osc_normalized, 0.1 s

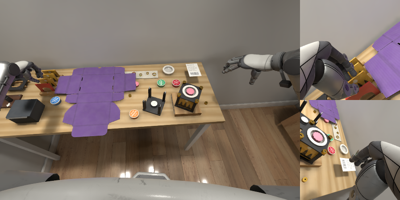R 585 -374 1046, 25 -7 -97, 56 82 9, 104, tips 9 -10 133, 25 112 135, 7 113 135, -11 113 131. L 619 644 943, 12 3 -99, -99 -5 -12, 15, tips 16 -35 135, 25 -67 135, 7 -66 135, -11 -44 72. Base. Head 3 56. Camera 126 4 1511, 56 3 -83, 5 -100 0

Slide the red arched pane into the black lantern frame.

[0.001, 0.002, 0.000, 0.000, 0.000, 0.000, -1.00, 0.000, 0.000, 0.000, 0.000, 0.000, 0.000, 0.000, 0.000, 0.000, 0.000, 0.000, 0.000, 0.007, 0.057, -0.011, -0.028, 0.018, 0.048, 0.72, 0.000, 0.000, 0.000, 0.000, 0.000, 0.000, 0.000, 0.000, 0.000, 0.000, 0.000, 0.000, 0.000, 0.000, 0.000, 0.000, 0.000]
